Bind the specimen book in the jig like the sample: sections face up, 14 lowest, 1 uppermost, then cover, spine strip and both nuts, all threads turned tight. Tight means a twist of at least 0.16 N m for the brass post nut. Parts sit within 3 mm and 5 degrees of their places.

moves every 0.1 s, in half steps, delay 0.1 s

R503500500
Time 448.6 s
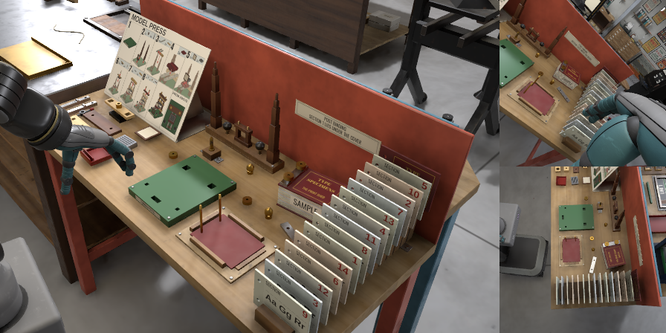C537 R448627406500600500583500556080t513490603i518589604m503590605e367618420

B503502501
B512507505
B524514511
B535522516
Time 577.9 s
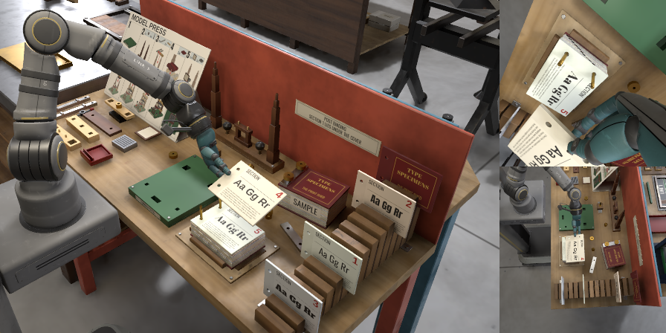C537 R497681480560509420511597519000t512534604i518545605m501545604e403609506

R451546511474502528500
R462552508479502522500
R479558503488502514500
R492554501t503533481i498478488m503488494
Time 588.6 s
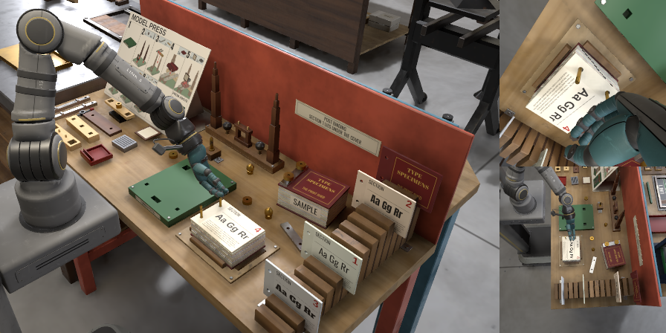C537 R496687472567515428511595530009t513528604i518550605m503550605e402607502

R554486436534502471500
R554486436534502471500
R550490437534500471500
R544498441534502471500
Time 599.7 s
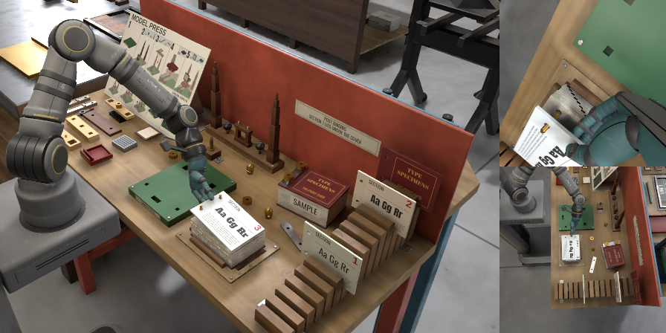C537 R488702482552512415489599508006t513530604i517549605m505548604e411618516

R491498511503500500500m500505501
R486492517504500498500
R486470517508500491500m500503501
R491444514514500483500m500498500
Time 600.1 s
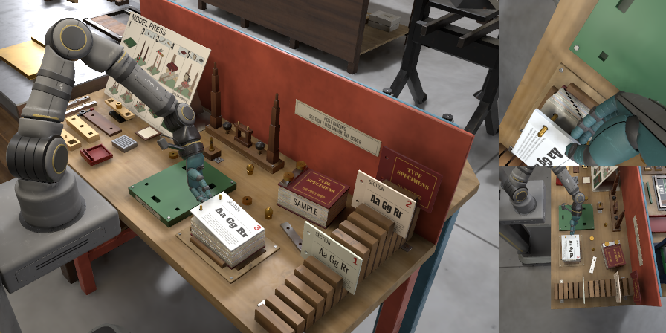C537 R486702484552513416490599509008t513530604i517549605m505552605e410617515

R513430506523500475500m500497500
R544436497529500472500t500499501e477466455
R576454490531498469500m499499500e501486477
R600470490531498469500i501501500m499500500e524502496
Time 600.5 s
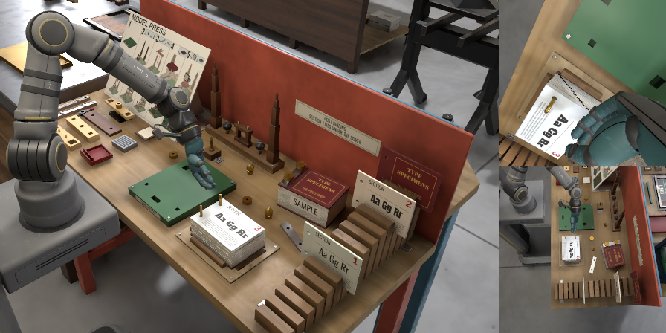C537 R489691485554517418505597524008t513529604i517549605m505550605e404610507

R614482488533498467500t500499500e544510503
R621486486533498467500
R622488485533496467500i500500501
R622488485533496467500
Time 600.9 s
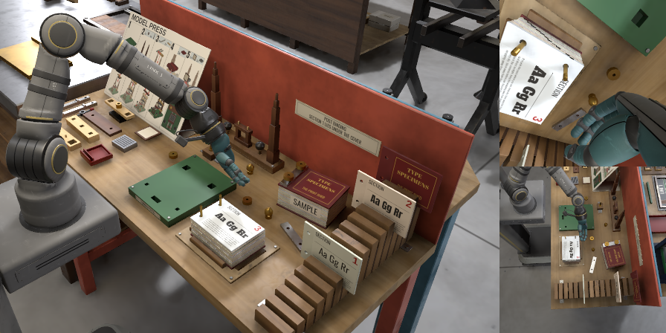C537 R509687483559522422523587543009t513528604i518550605m504550605e410611507

R619488485533496467500
R615490487533496467500
R604492491531498466500
R590498495531500466500
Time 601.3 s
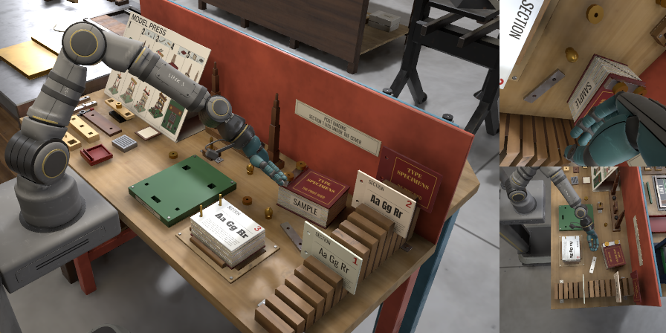C537 R531685480565525428539571559009t513528604i518550606m504550605e422614505

R578502500531500466500
R571504502531500466500
R567504504529502465500
R566504503529502465500
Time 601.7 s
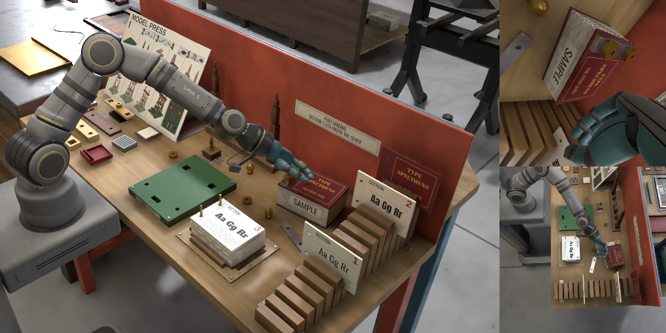C537 R545685480569524432552549570009t513528604i518550606m504550605e431621506

R566504503529502465500
R564502501529502465500
R564502501529502465500
R562502500528502466500
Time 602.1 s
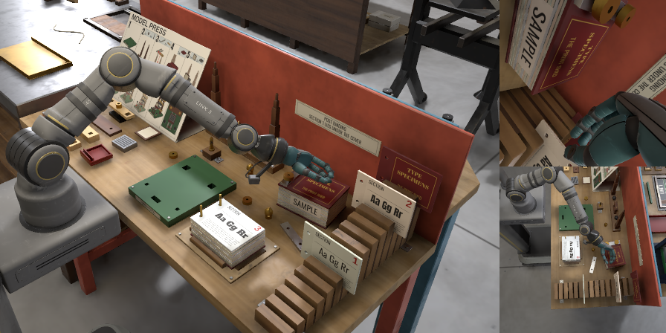C537 R558685481573520435562519576009t513528604i518550606m504550605e440634510

R559504492523502472500
R554502482517500480500
R546502473509500489500
R536500470504500495500
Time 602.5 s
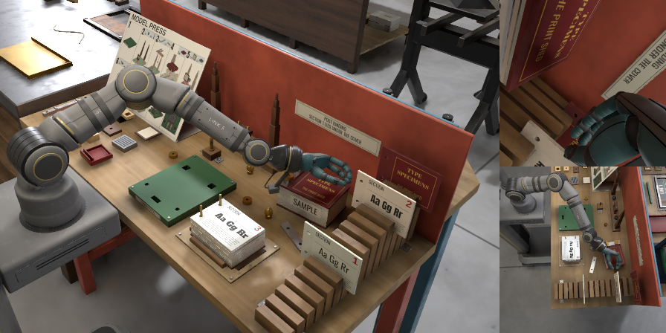C537 R568685479575517436564502577009t513528604i518550606m504550605e446642508

R523500475
R514500483
R508498491
hold
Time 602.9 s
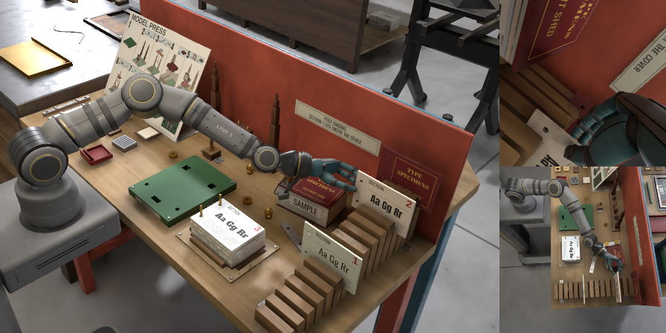C537 R572685475575517436564500576009t513528604i518550606m504550605e450645504

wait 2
Rt500503500i500496500m499498500
Rt500505500i500494499m499496500
Ri500493499m500495500
Rt500505500i500495500m500495500
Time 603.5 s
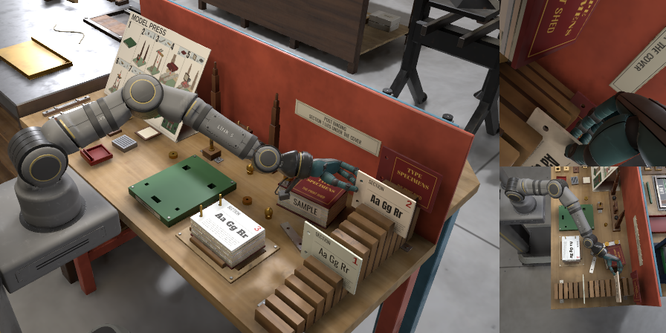C537 R572685475575517437564500577003t513531605i518546605m503547605e450645503

Rt500499500i500499500m500495500
Rt501514495i499492496m500497498
Rt503527487i498483490m501494495
Rt505535479i498478486m501491493
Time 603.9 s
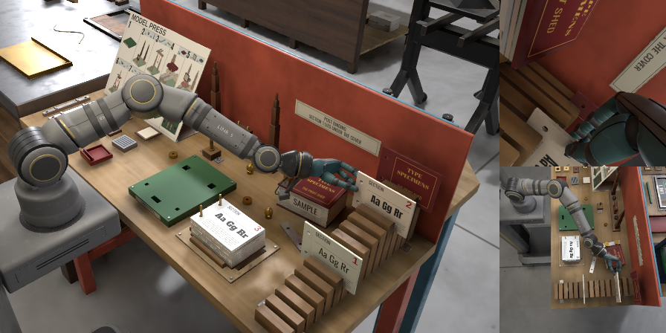C537 R572685475575517437564500577001t513531605i518544606m503544606e450645503

R500498500t505533480
R499488502t504532481m500489494
R496472505i498477487
R492444509
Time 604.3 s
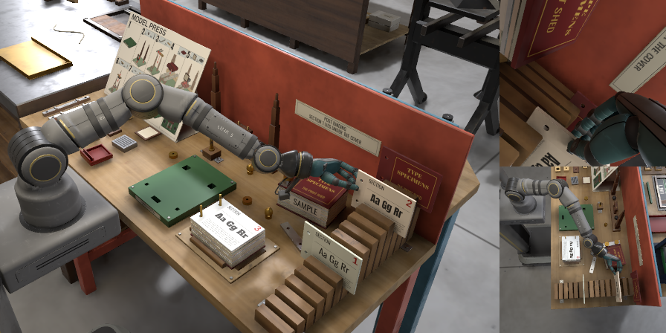C537 R572685475575517437564500576000t513534604i518545605m504545604e450644503

R486422514
R481404520496500505500
R474398528492500509500
R469404531483500517500
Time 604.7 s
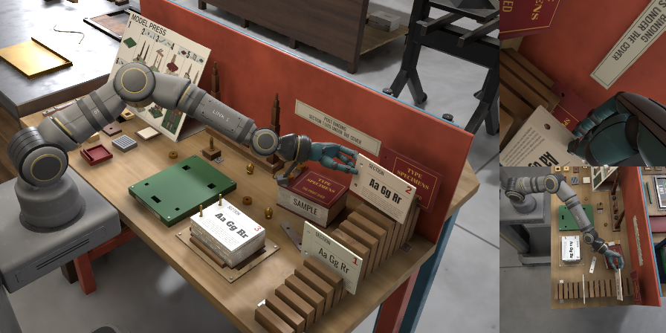C537 R569670478575518436564502577000t512534604i517545605m502545604e444632503

R457420532475502524500
R441450524468502528500
R422482516467502530500
R407508506466500531500
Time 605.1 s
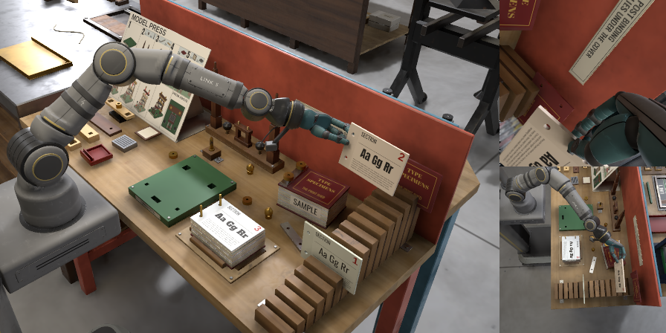C537 R562658483573518434563520575000t512534604i517545605m502545604e437623501

R398524501466502531500
R395534498464502530500
R395536498464502530500
R395536498464502530500
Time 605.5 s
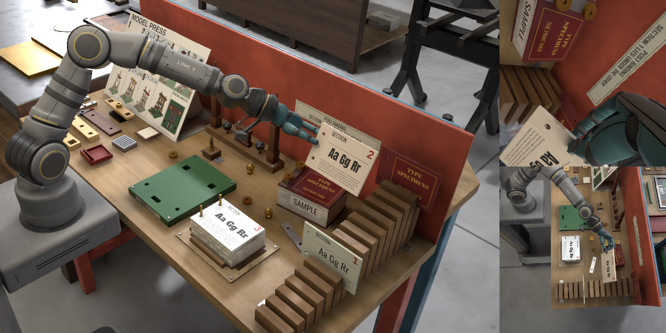C537 R545661483569517430557547568000t512534604i517545605m502545604e424615504

R396534497466502531500
R403536497466504531500
R410538498467504533500
R420538499467504533500
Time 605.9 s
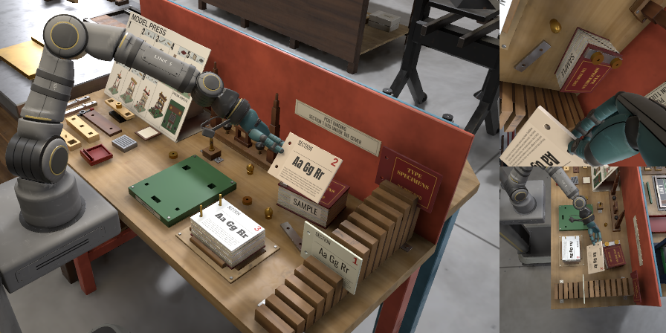C537 R524668483565514426545572553000t512534604i517545605m502545604e410610506

R426538498469504534500
R429538498469504534500
R430538499469504534500e482502509
R432538498469504534500
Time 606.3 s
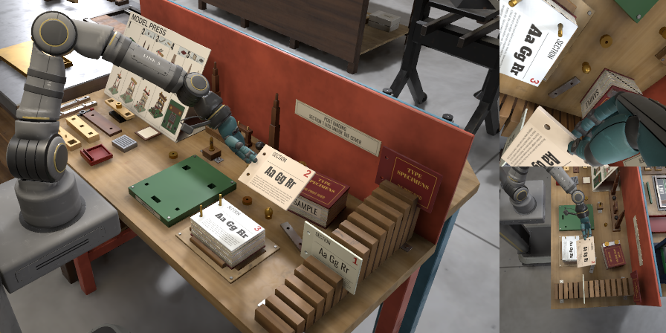C537 R512674482562512422530587538000t512534604i517545605m502545604e407609506

R432538498469504534500
R432538498470504533500
R432540498470502533500
R436544499473502529500
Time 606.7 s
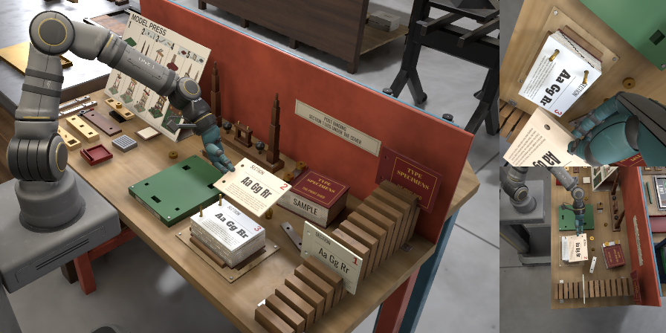C537 R499681482558509419511597520000t512534604i517545605m502545604e404610508

R447550498477502528500
R466556500485502518500t504531482i498476486m503488494
R483560499492502509500
R494550501
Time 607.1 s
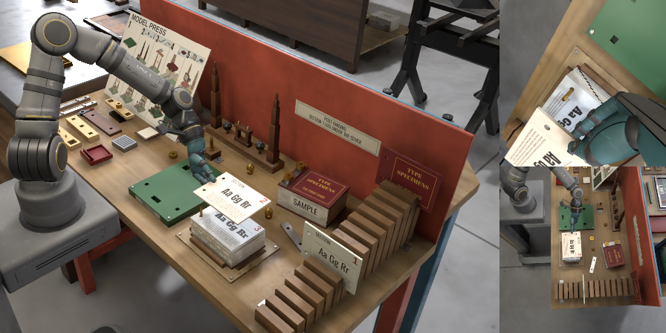C537 R488690482556507417495600504000t512534604i517545605m501545604e405613512

R498534499
R501516498
R501506498
hold
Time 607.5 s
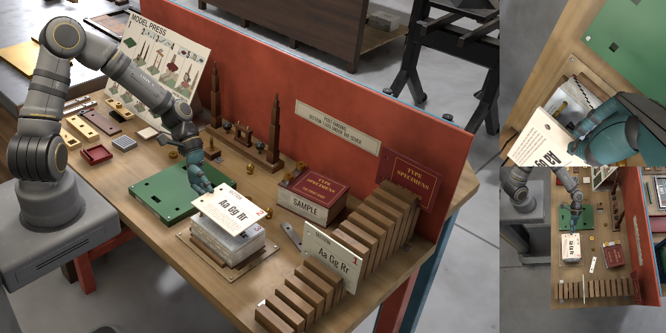C537 R488697482556506417494600503000t512534604i518544605m501544604e407617517

hold
R500500500500502503500
R500504500501502506500
R501508498501504506500
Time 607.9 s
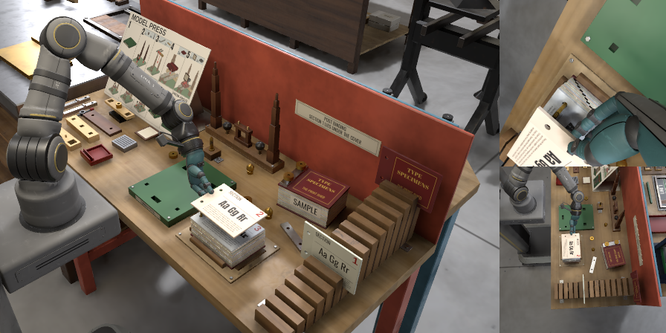C537 R487697482555507417493600504000t512534604i518544605m501544604e407617517

R501512498
R500516497
R500516500
hold
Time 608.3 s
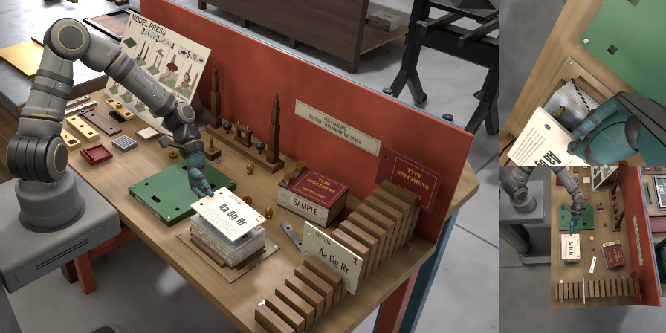C537 R487700482554508416491600504000t512534604i518544605m501544604e408618517

hold
R501500498
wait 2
R500502500502500501500
R500506500505500504500
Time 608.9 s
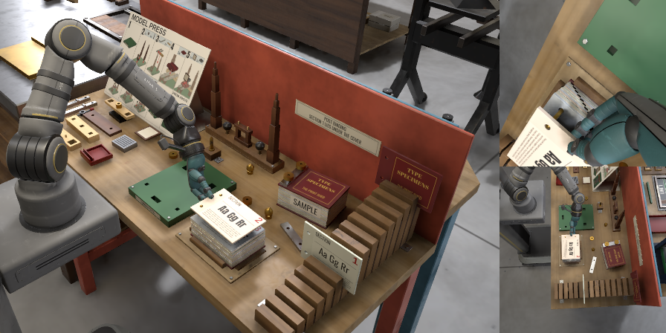C537 R487701482554508416491600504000t512534604i518544605m501544604e409619518

R500508500505500507500
R501508498506500508500
Rt503531482m503488493
hold
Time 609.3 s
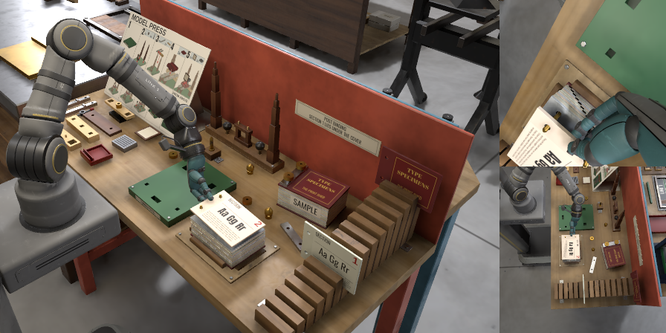C537 R487702482553513416487599508000t512534604i518544605m502544604e411618516

hold
Rt502525488i498482491m500492496
Rt500509497i499494498m499497499
Rt500500499i500501500m498500500
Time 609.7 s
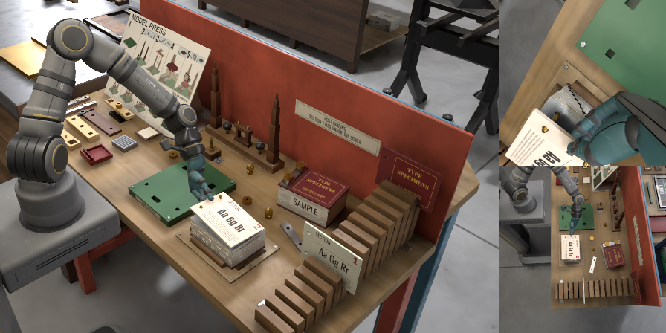C537 R487702482553514417487599508000t512533604i518544605m505545605e411617516

Rt500499500i500502500m499501500
Rt500499500i500502500m500502500
Rt500499500i500502500m500503500
Rt500498499i500503500m500505500
Rm499505500
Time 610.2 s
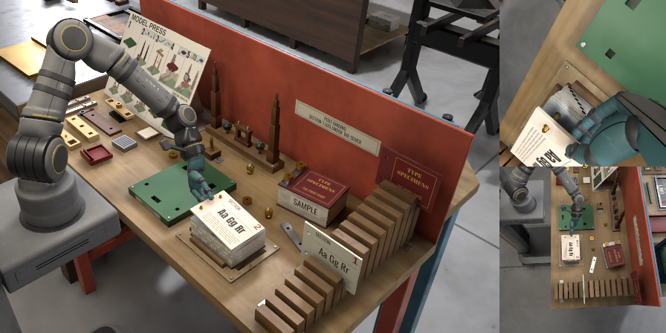C537 R487702482553514417487599508003t512530605i518546605m504545604e411617516

Rm499506501
Rm500507502
Rm500507502
R497502503m500508503
R494502508
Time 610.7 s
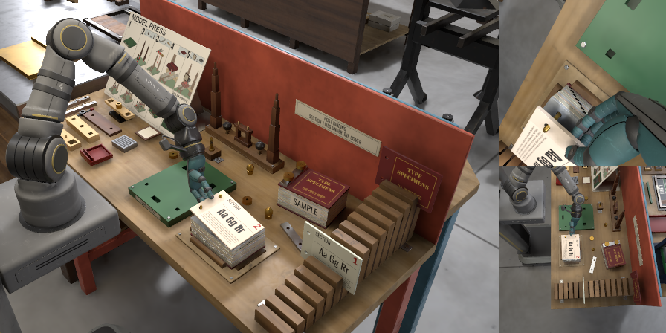C537 R487702482553514417487599508007t512528604i518549605m504546603e410617516

R488496514503500497500m500508503
R486486517507500495500m500502501
R484464516513502487500t500501500m500497499
R491444508521504481500m500496499e456458456
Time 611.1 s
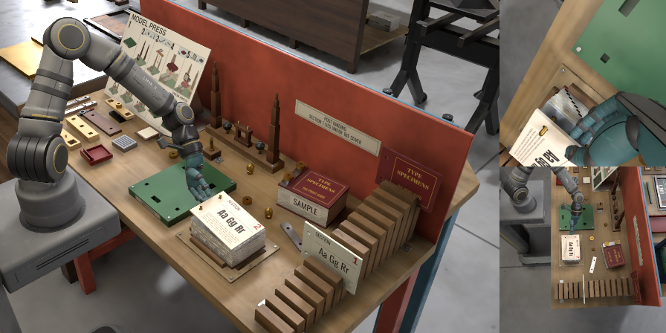C537 R485701484554514417489599509011t512528604i518549605m504554606e408616515

R504438498527504473500t500500501i500501500
R520444488530504470500
R539462478531504469500
R553476468531504469500
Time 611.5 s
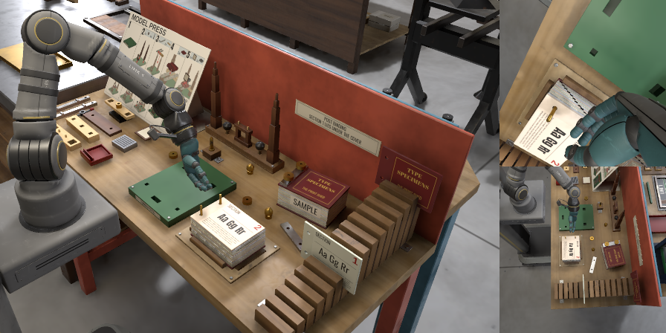C537 R485691484554519418503597525009t512528604i518550605m504550605e401609506

R562486463533504467500
R563488462531502466500
R563490462531502466500
R563490462531502466500
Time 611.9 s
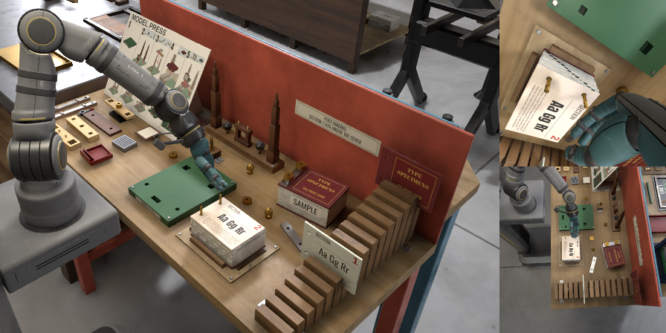C537 R495688478557524421523587543009t512528604i518550605m504550605e402607503

R563490462531502466500
R563490462531502466500
R563492462533502467500
R562496460533502467500
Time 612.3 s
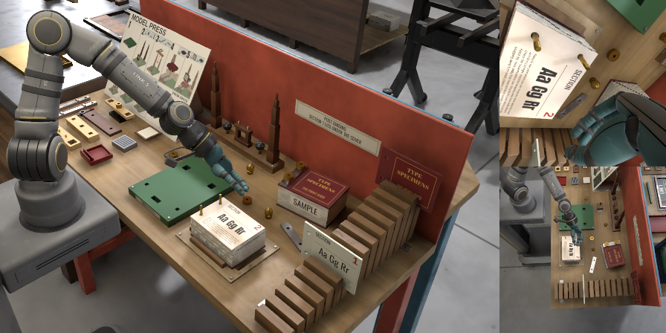C537 R507686472561527425541571558009t512528604i518550605m504550605e407609506

R560504459534504469500
R557512459534504471500
R555516460536504473500
R552520460536504473500
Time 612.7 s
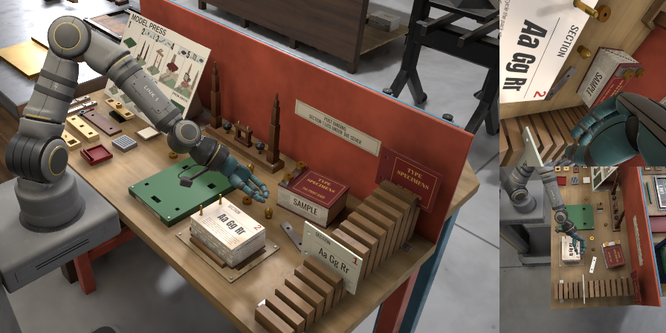C537 R518687464564530430554547569009t512528604i518550605m504550605e417614508

R552520460537504471500
R552524460536504473500
R550524459535502474500
R550524459532502477500
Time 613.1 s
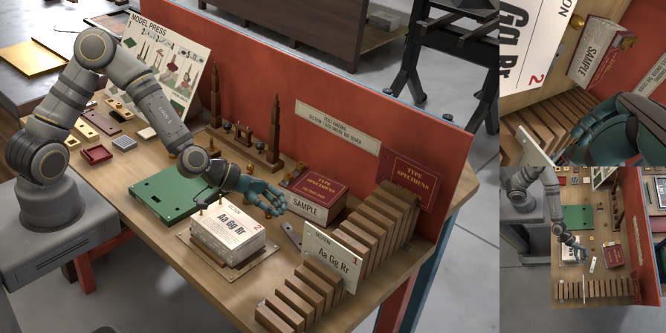C537 R527691457568534435562520576009t512528604i518550605m504550605e430620505

R546524460523502482500
R542526462513502490500
R533522467
R526514472
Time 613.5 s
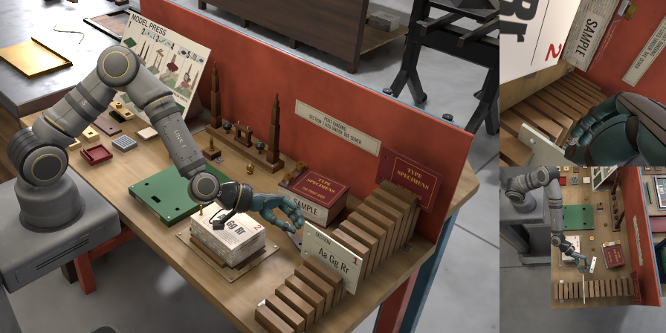C537 R536695450571536439565501576009t512528604i518550605m504550605e442627500

R517504480
R513500487
hold
R503500497501500498500
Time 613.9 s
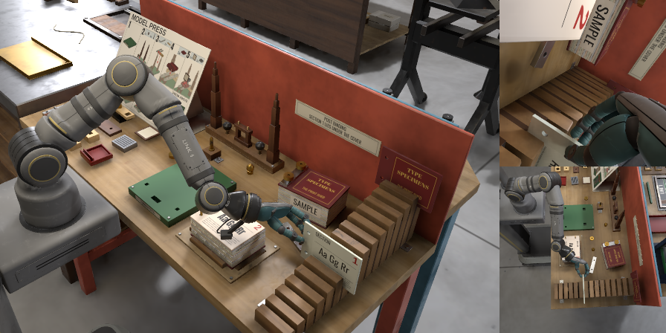C537 R540697446571536440565500576009t512528604i518550605m504550605e446630497

R500500500
hold
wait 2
Rt500503500i500497500m500498500
Rt500505500i500495500m500496500
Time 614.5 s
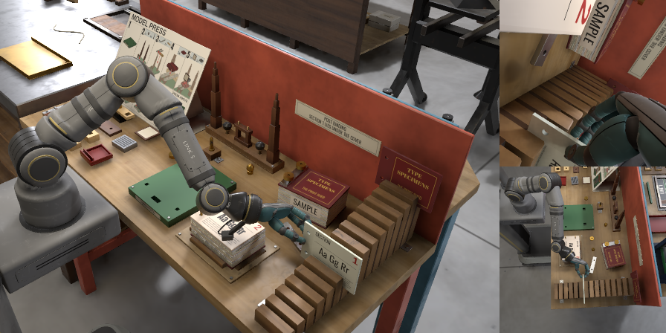C537 R540697446571536440565499576009t512528604i518550605m504550605e446631497

Rt500505500i500495500m500496500
Rt500505500i500494500m500495500
Rt501500500i500499500m500495500
Rt501508498i499494498m500498499
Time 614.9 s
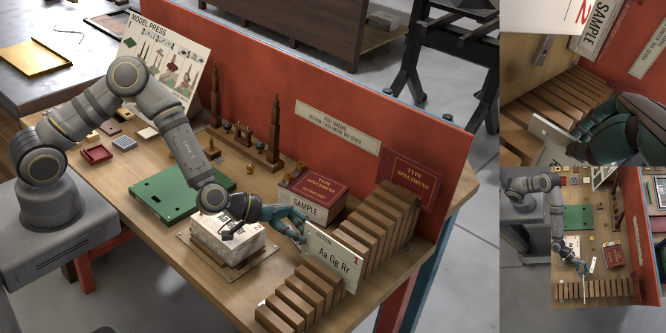C537 R540697446571536440565500576002t512531605i518546606m504546606e446631497

Rt503522491i498486493m500495497
Rt505534481i498481488m500492494
R500498500t505535479i499478487m500490494
R499486502t505534480i499476487m501489494
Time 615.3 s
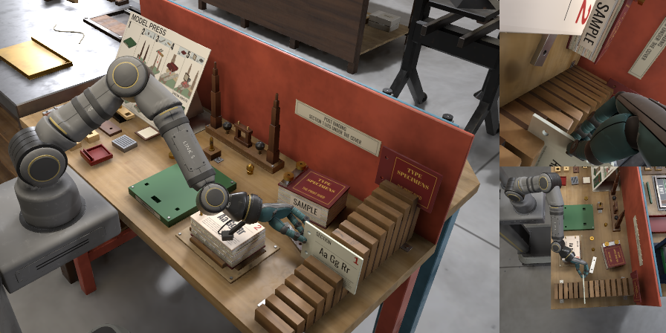C537 R540697446571536440565500576000t512533605i516545606m503545605e446631497

R496470505m502488494
R491444511i498475486
R487422515499500502500
R479404522495500503500
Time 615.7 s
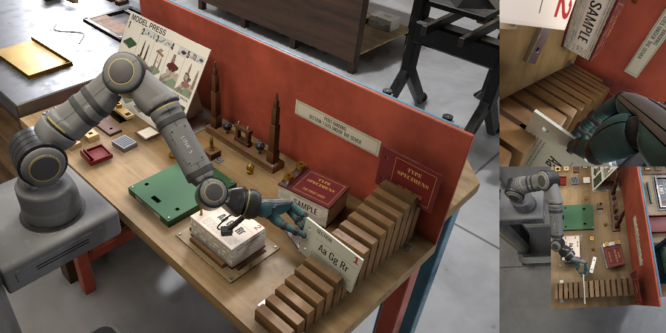C537 R539693446571536440565500576000t513534604i518545606m507545605e443627497

R474398528489500509500
R468408536482500519500i497477487m497487492
R462426539474502525500
R454458537467502527500
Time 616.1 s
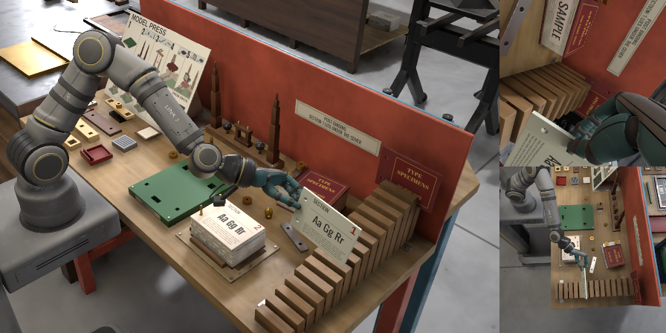C537 R535675451569536438564508576000t513534604i518544606m506546606e430614495

R445484538464502527500
R442504538464502527500m503488494
R438514540463502526500
R437518538463502526500
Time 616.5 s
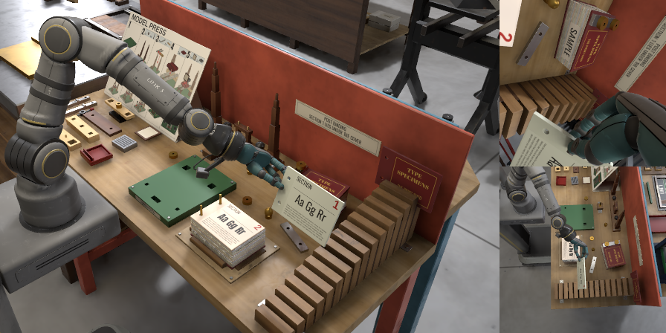C537 R525670458563533430561534571000t512534604i518544606m501545605e416607494

R437520538461504528500
R440518538461504528500
R441520537464504527500
R448520535466502529500
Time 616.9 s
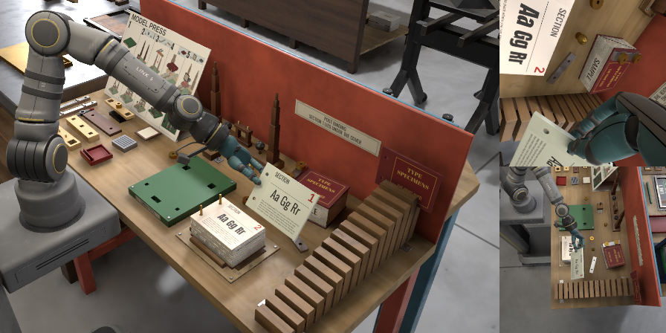C537 R514674464557526422554560559000t512534604i518544606m501545605e407607501

R453522531467504533500
R460522529471504535500m503487492
R462522530472504537500
R463522529472504537500
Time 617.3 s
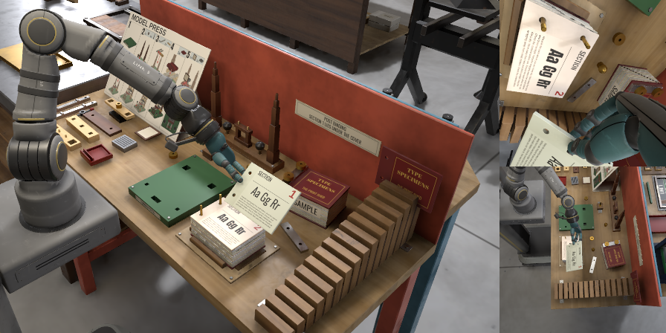C537 R503678471550519416539582542000t512534604i518544606m504545605e405606501

R463522529472504537500
R464524527472504537500
R464524527472504537500
R464524527472504537500
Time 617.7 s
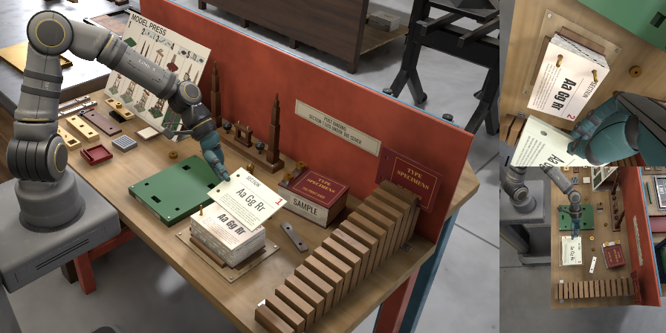C537 R497681475545515412522594527000t512534604i519544605m507546605e407608503

R464526527473504535500
R467530524476504532500
R472538521477504528500
R483548514485502518500
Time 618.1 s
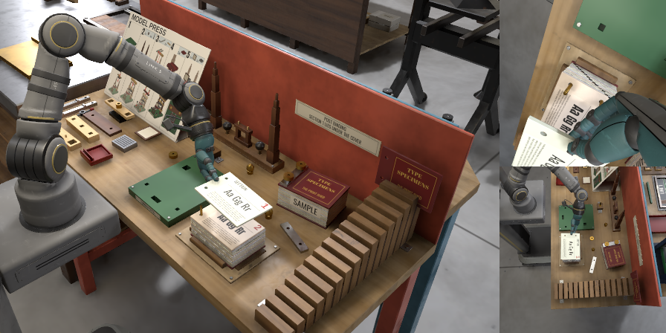C537 R490686480541509409502599510000t512534604i519543605m507546605e410612509

R491556508491502511500
R497548503
R500534500
R501516498
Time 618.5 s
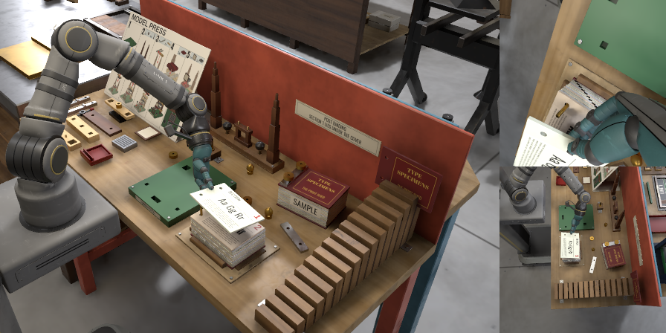C537 R488695482539505408493600503000t512534604i519543605m507546605e414618516

hold
hold
hold
R500500500504498493500t507534480m498485491
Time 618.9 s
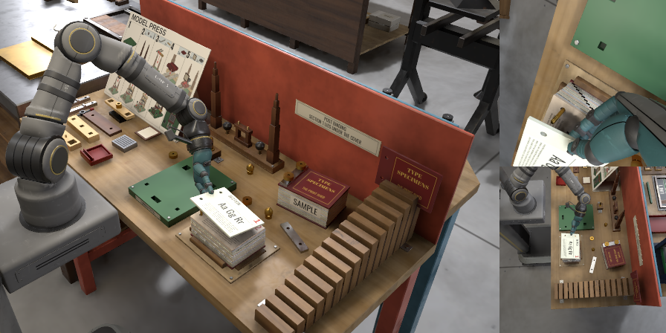C537 R488697482539506408493600503000t512534604i519543605m507546605e414619516

R500502500510496485500
R498502499512496479500
R498502499512496479500m501487493
R500506497510496482500
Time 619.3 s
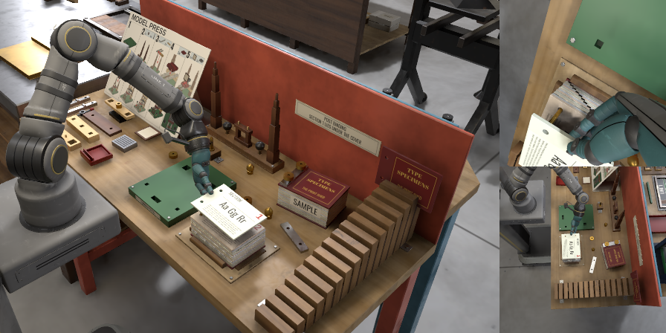C537 R488697482541507409500600508000t513533605i518544605m502544605e412618516

R501510498509496486500
R501514498505498491500
R500514500
R500510500
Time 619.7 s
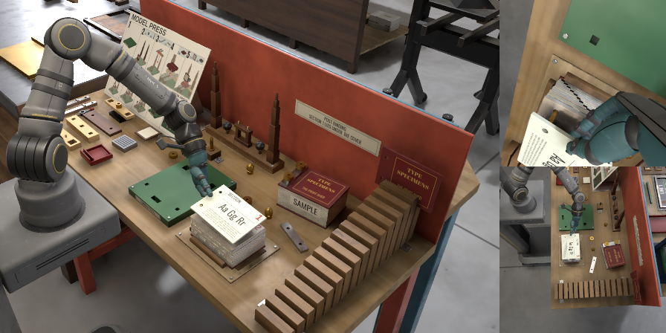C537 R488699482543508410509599513000t513533605i518544605m506545605e409617516

hold
R501502498
hold
hold
R503502500504500511500
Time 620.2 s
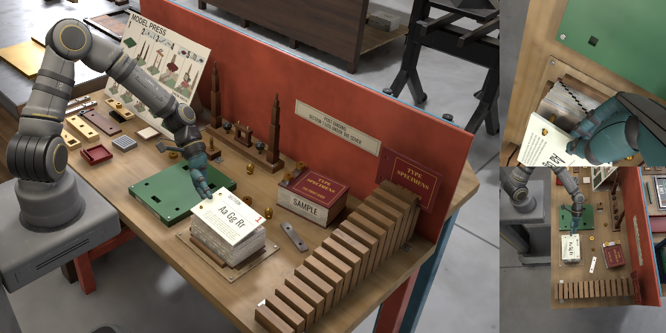C537 R487701482543508410510599513000t513533605i518544605m506545605e409618517

R503504500506498524500
R503506500507498532500
R501506498507498532500
R503504500505500522500
